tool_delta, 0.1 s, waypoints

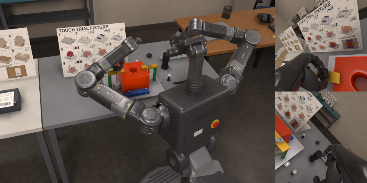R 259 873 1354, 0 100 0, -54 0 84, 40, tips 15 9 116, 15 84 116, 6 44 74, -10 40 66, -22 39 59. L -87 918 1225, 0 100 1, 80 0 -59, 33, tips 15 -23 124, 24 -72 125, 6 -71 125, -10 -40 65, -21 -39 59. Base. Camera 1084, 2 67 74, 100 -4 0

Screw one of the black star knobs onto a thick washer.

R500500500501500502499t500500500i500499500m500500500r500500500l500500499 L499500500500500500483t503467488i498520494m499518493r500500496l501500497 B500500500
